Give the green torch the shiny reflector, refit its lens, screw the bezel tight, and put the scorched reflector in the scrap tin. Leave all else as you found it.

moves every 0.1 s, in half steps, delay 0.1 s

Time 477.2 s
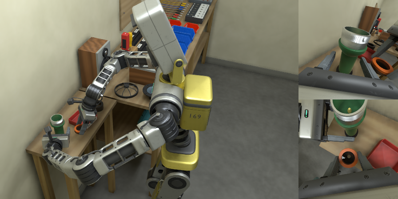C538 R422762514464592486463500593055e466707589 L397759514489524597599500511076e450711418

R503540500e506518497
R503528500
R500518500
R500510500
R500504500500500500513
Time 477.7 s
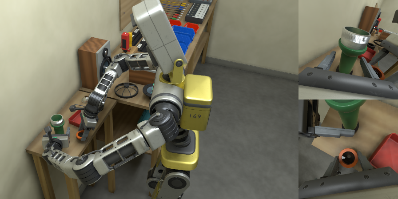C538 R422769514464592486463500593055e467710589 L397759514489524597599500511076e450711418

hold
hold
hold
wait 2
R500484500
R499468501500500500504
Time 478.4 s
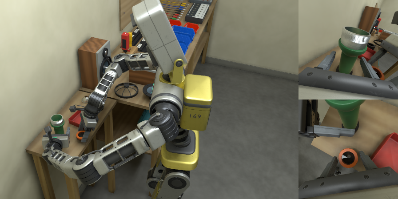C538 R422770514464592486463500593068e467710589 L397759514489524597599500511076e450711418

R499458514500502500500
R497460532500506500500
R493474563500514500500
R492490589499520499500
R491498603500524497500
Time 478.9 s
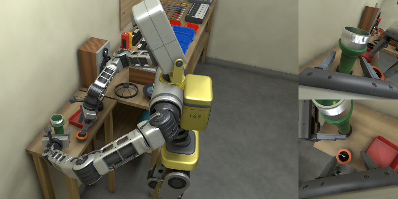C538 R421761521463592488468500595072e469706595 L397759514489524597599500511076e450711418

R489500607501526499500
R489502607501526499500e546480556
R489504607500524500500
R489504607500524500500
R491508606500526497500
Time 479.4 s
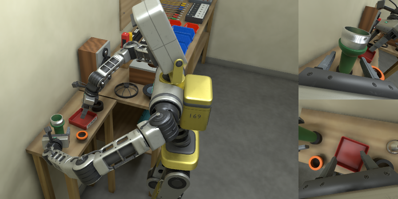C538 R419761550463593496491500600072e481702610 L397759514489524597599500511076e450712418

R491512606500526497500
R489514607501526499500
R491516606501526499500
R491518597500526500500
R492516578500524500500
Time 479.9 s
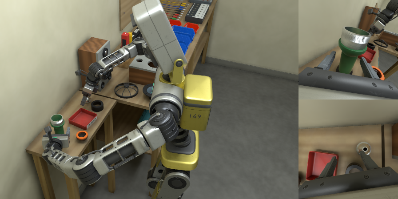C538 R416764578464593505515500599072e492700619 L397759514489524597599500511076e450711418

R495512554501522499500
R497506527501514499500
R500502508500506500500
hold
hold
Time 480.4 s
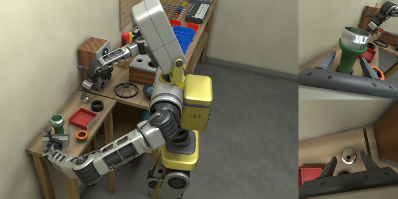C538 R415766591466593510530500595072e495701620 L397759514489524597599500511076e450711418

hold
R501514499
R501528499
R501534501e496508496
R500530500e493504495
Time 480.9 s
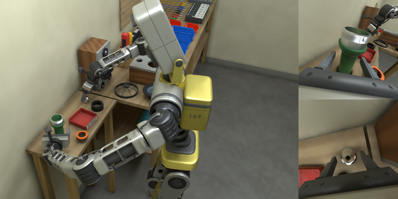C538 R415770591466593511530500595072e495702620 L397759514489524597599500511076e450712418

R500522500
R500516500
hold
hold
R500500500500500500480
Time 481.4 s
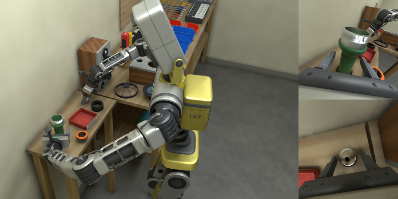C538 R415775591466593511530500595072e494703619 L397759514489524597599500511076e450712418

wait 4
R500500500500500500496
hold
hold
R500494500 L503496468503500497500
R500484500 L510490434506500495500
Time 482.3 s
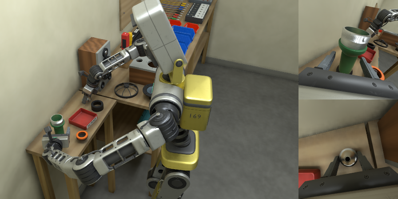C538 R415775591466593511530500595055e494703619 L397759514489524597599500511076e450711418

R500472497 L515474416507500493500
R502464490 L518456419507502493496
R505462479496500498500 L520442439513502488500
R510462464489502499500 L521436464522504480500e519478464
R514458444482504501500 L524432481527504476500e512482475
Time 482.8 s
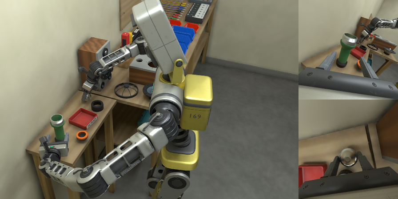C538 R416767588466594509530502595055e495701620 L402748495492515598599490510072e457707403

R519452426474504502500 L523430487527502476500
R524446410467504500500 L526430490527502476500
R526442403465504500500 L530432491527504476500
R526440403465504500500 L537438493527504476500
R526440403463504501500 L543442493528502477500
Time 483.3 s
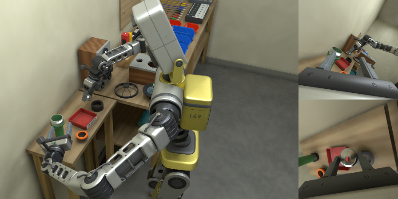C538 R422752566465593485534527590055e496699621 L409730491495492600594466502072e461704396

R526438401463506501500e492492497 L548448497528502477500
R526438401463506501500 L554454500527504476500
R524438402463504501500 L558462501527504476500
R526438403465504500500 L562468503527502476500
R526438403465504500500 L564474504525502477500e525510486
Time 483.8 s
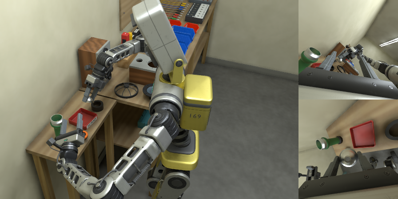C538 R429736539463582457538556574055e494698620 L423717491493469595584447489072e469705389

R524436405463504501500 L562476506525504477500e520510490
R524436405463504501500 L552482504527504476500e516518496
R524436405464506503500 L540484502528502477500
R524436405464506503500 L527488500525502480500
R524438410463504501500 L516492499521502481500
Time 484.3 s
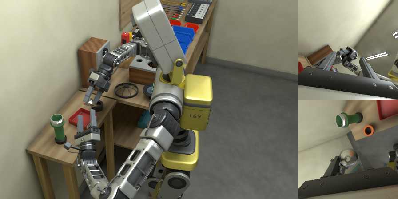C538 R436718513459563434540577550055e486700615 L437712492486449585570434472072e475710387

R519450429465504500500e476522473 L507496499513502488500
R512464451467504500500e491524484
R505480473479504500500
hold
hold
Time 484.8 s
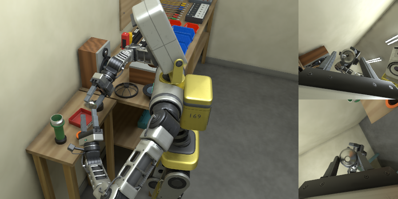C538 R439708499457544421541587526055e481706609 L439711492483443581565432466072e476713388

hold
hold
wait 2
L502494511
L505486523
L504484526
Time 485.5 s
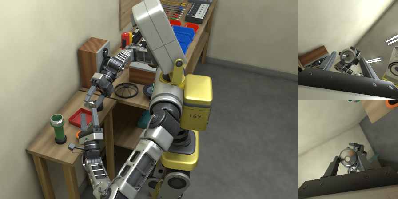C538 R439708499457544422541587527055e481706609 L439710493483443581565432466072e475713388

L503488524
L503492519
L502494514
hold
hold
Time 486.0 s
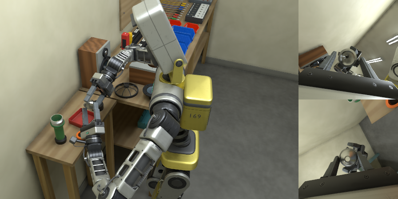C538 R439708499457544422541587527055e481706609 L440707499483443581565432466072e473715390

L500500500500500500480
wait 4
L500500500500500500496
hold
hold
R500500500500500500515
hold
